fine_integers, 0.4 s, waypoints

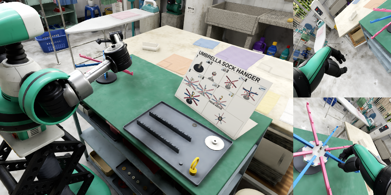R 622 87 984, 5 -3 -100, 65 76 1, 3, tips 15 38 124, 24 56 125, 6 56 125, -10 43 56, -22 42 51. L 396 561 1132, 1 0 -100, -100 0 -1, 18, tips 15 -30 125, 24 -63 125, 6 -63 125, -10 -40 66, -21 -39 60. Base. Camera -176 -811 1578, 61 50 -61, 63 -77 0
62233,8701,98357,10777,28943,-172,302,1507,3823,12448,2408,5602,12499,612,5648,12494,-1005,4329,5587,-2196,4207,5101,39551,56099,113182,-22188,22152,-19,1787,1515,-3036,12453,2400,-6319,12520,593,-6328,12546,-980,-4011,6579,-2111,-3881,5951,0,0,0

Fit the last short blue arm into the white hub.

62260,8721,96897,10636,28929,-67,0,1698,5502,11868,2256,4845,12219,560,4859,12105,-1015,4353,5562,-2159,4211,5113,39584,56061,113192,-22242,22081,-42,1760,1437,-3005,12451,2402,-6323,12518,592,-6334,12543,-985,-4001,6577,-2147,-3978,5814,-10,48,5
